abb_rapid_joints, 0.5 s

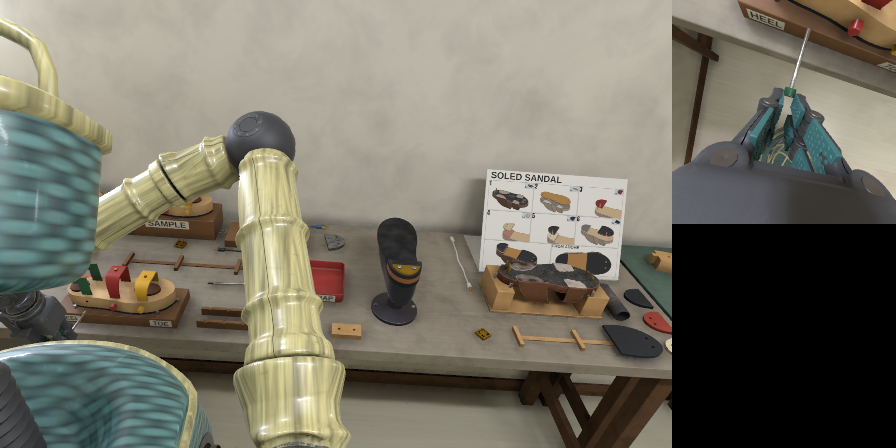R joints 115 -4 71 113 -90 -71 -60, 505 263 61, 30 -3 -95, -7 -100 1, 13. Torso joints 539. Base. Camera -153 -215 787, 84 -9 -53, -6 -100 7
MoveAbsJ [114.9,-4.1,71.1,113.5,-90.3,-70.7,-59.9], vmax, fine, tool0;
g_MoveTo 12.5;
Set_torso [539.5];
Set_base [0.0,0.0,0.0];

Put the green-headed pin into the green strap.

MoveAbsJ [114.2,-4.4,70.9,110.3,-90.3,-70.4,-62.7], vmax, fine, tool0;
g_MoveTo 0.0;
